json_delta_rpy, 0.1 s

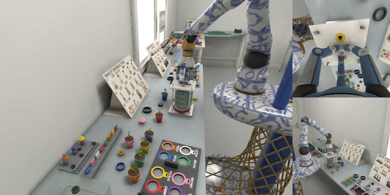R 391 77 196, 2 5 -100, 89 -46 -1, 14, tips 0 -14 146, 13 8 147, -13 7 146. Base. Camera 164 996 602, 40 -78 -48, -89 -45 -2

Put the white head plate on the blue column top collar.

{"arm": {"position": {"x": 0.0, "y": 0.3, "z": -0.5}}}
